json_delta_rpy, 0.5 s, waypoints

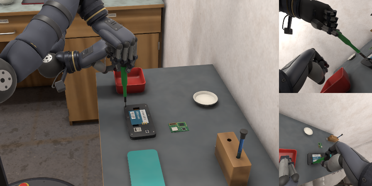R 409 -51 1020, 3 -8 -100, 93 -36 6, 2, tips 16 35 124, 16 59 125, 6 45 63, -10 43 56, -22 42 50. L 404 64 963, 84 25 -49, -51 3 -86, 0, tips 21 -44 80, 18 -48 125, 6 -43 74, -10 -40 67, -22 -39 60. Base. Camera 509 -868 1489, -6 83 -56, 100 7 -1

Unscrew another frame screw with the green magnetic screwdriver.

{"right": {"position": {"x": 0.1, "y": -2.0, "z": -6.0}, "rotation": {"roll": 0.1, "pitch": 0.4, "yaw": 11.3}, "grip": 0.00, "thumb": {"thumb_x": 3.2, "thumb_y": 21.0, "thumb_z": -8.0}, "index": {"index_x": 3.7, "index_y": -21.0, "index_z": -8.8}, "middle": {"middle_x": 0.0, "middle_y": 0.1, "middle_z": 0.0}, "ring": {"ring_x": -0.3, "ring_y": -0.6, "ring_z": -0.2}, "little": {"little_x": 0.7, "little_y": -0.9, "little_z": 0.9}}, "left": {"position": {"x": 1.3, "y": -0.6, "z": -0.1}, "rotation": {"roll": -0.1, "pitch": 0.3, "yaw": 0.1}, "thumb": {"thumb_x": 0.1, "thumb_y": 0.3, "thumb_z": -0.5}, "index": {"index_x": -0.8, "index_y": -0.5, "index_z": 0.0}, "middle": {"middle_x": 0.0, "middle_y": 0.2, "middle_z": 0.5}, "ring": {"ring_x": 0.0, "ring_y": 0.0, "ring_z": -0.1}, "little": {"little_x": 0.3, "little_y": -0.2, "little_z": 0.1}}, "base": {"forward": 0.2, "left": 0.0, "turn_left": 0.0}}
